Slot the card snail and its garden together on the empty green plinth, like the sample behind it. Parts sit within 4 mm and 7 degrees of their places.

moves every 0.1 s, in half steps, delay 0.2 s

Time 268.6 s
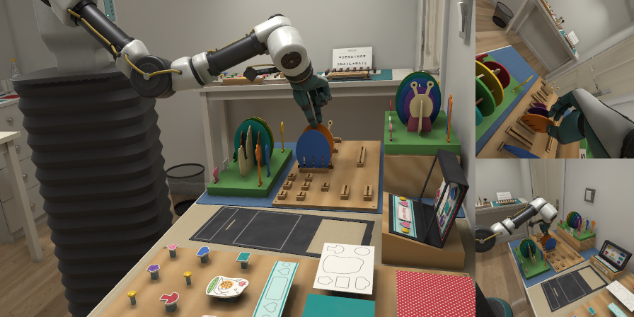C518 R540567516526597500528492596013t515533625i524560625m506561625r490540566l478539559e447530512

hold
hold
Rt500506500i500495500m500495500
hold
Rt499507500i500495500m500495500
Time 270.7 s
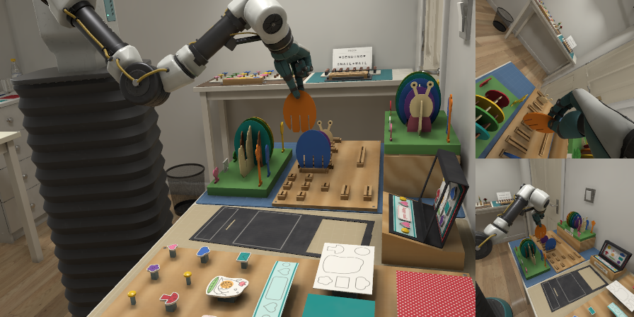C518 R525545521527596500528493596000t515542624i524555625m506554625r490541557l478541552e439534506

R401448529
R422468525r500502499
R451498516
R478518508
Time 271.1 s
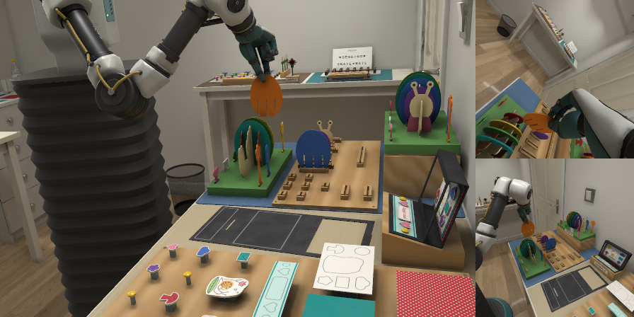C518 R507535526526596499528493596000t515542624i524555625m506554625r490542556l478542551e428537498

R493516505
R499506504
hold
hold
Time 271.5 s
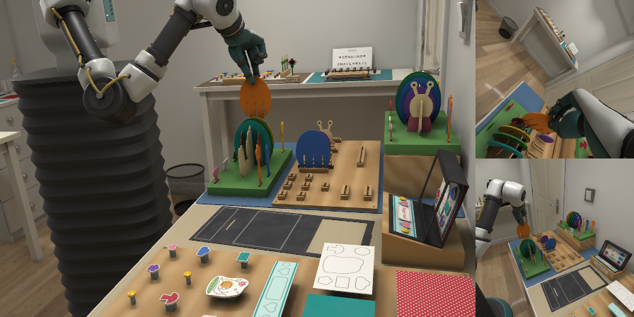C518 R504538526526597500528493596000t515542624i524555625m506554625r490543556l478542551e424539498

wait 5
R500498502
hold
hold
R498498502498498500500
R498500502494498501500
R498512502
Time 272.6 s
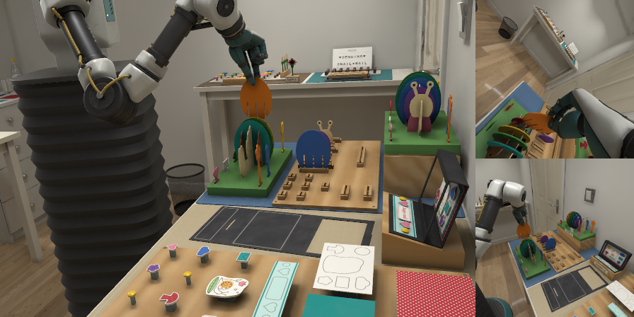C518 R504538526526597500527493596000t515542624i524555625m506554625r490543556l478542551e424539498

R498524502
R498538502
R498542502
R498542502
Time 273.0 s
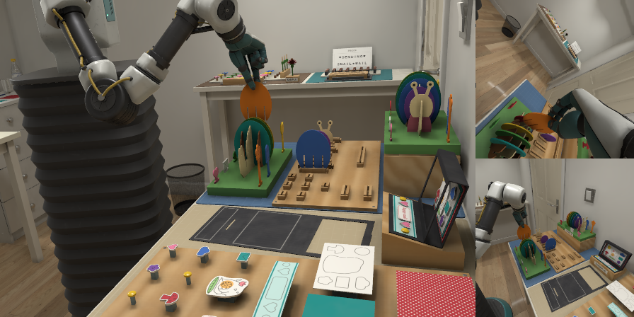C518 R504543526525597497527495596000t515542624i524555625m506554625r490543556l478542551e423540500

R500534502
R500522502
R502512502
hold
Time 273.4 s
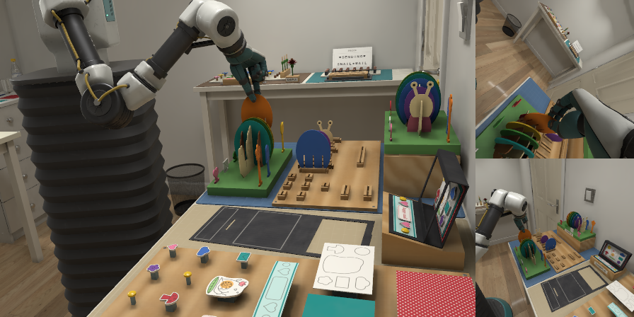C518 R504550526525597497527496596000t515542624i523555625m506554625r490543556l478542551e420543502

R499500504
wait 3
R498498502
R497500504
R497504504
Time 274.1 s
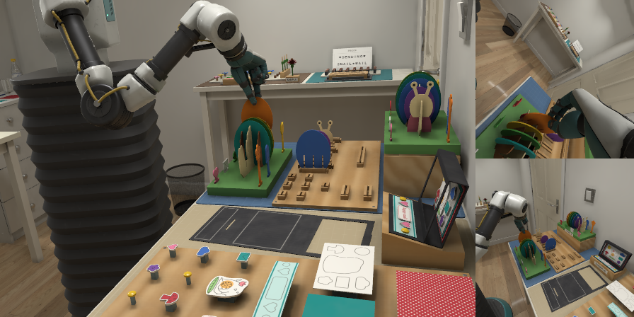C518 R504550526525597497527496596000t515542624i523555625m506554625r490543556l478542551e420543503

R497508504
R500510502
R500510502
R500512502
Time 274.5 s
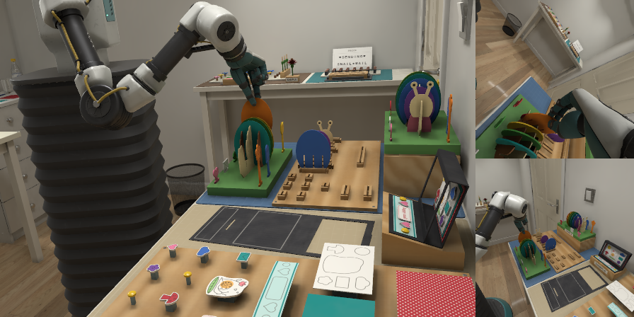C518 R503552526525597497527496596000t515542624i523555625m506554625r490543556l478542551e419543503

R500512502
R500512502
R500510502
R500510502
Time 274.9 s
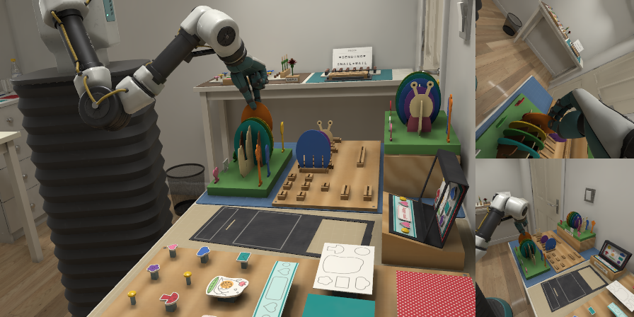C518 R503554526525597497527496596000t515542624i523555625m506554625r490543556l478542551e418544504

R500512502
R499512504
R499512504
R500508502
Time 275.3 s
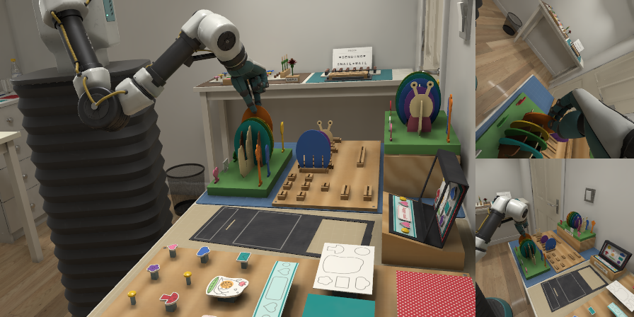C518 R504557526525597497527496596000t515542624i523555625m506554625r490543556l478542551e417545504

R500504502
hold
hold
hold
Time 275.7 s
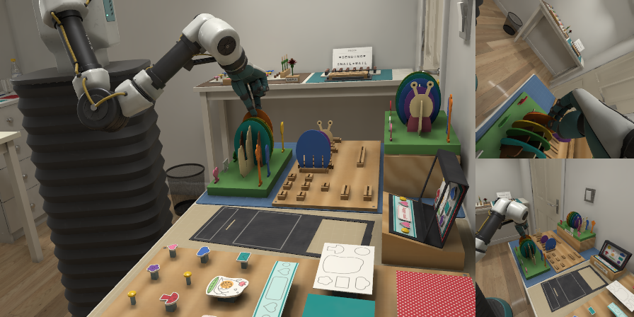C518 R503558526525597497527496596000t515542624i523555625m506554625r490543556l478542551e416545505

hold
Rt501509497i499495499m500496498
Rt500501500i500499500m500499500
Rt500498500i500502500m500502500
Rt500496500i500504500m500504500
Rt500492499i500507499m500507499r500499502l500499501
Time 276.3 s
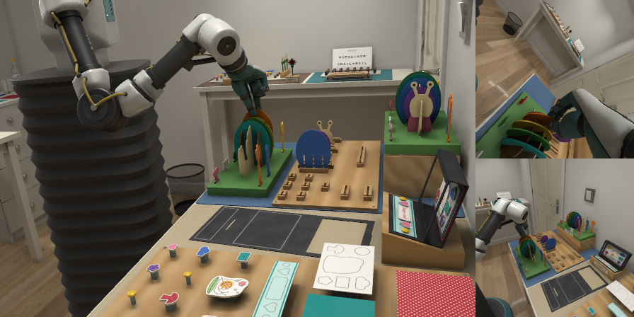C518 R503558526525597497527496596000t515540625i524556626m506555625r490543556l478542551e417545505

Ri500505500m500504500r500496504l500500503
Ri500502500r500499505l500499504
Rt500495501r500499503l501497504
R500486502t500495501i500499500r500501504l501498504
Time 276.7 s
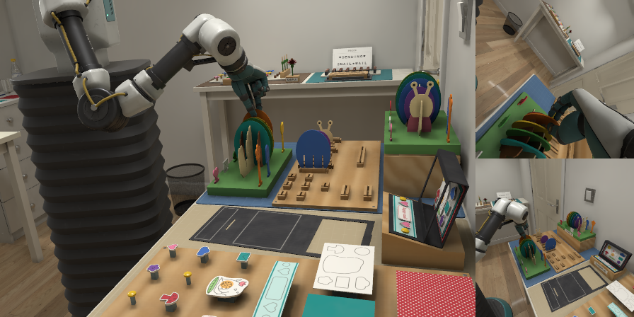C518 R504558526525597498527495596011t515536623i524561625m506561625r490541560l478541554e417545505

R502466502t500495501l501499504
R505452509497502504500t500495501r500501503l501500502
R509452518497504508500t500500501r500500502l500500502
R512470524496504509500t500502500l500500501
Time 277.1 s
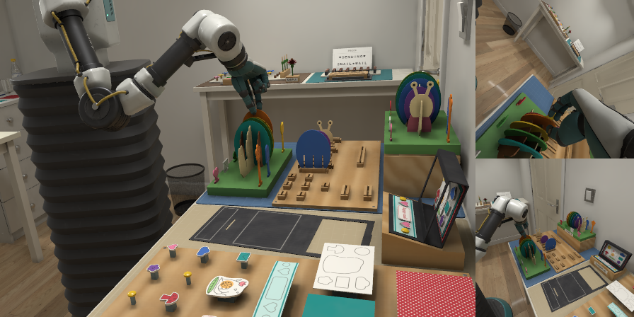C518 R504554526525597497527496596015t515531624i524561625m506561625r490542564l479539559e419544505

R509496520497502508500r500499501
R504512513497502506500r500499501
R501512504t500501500
hold
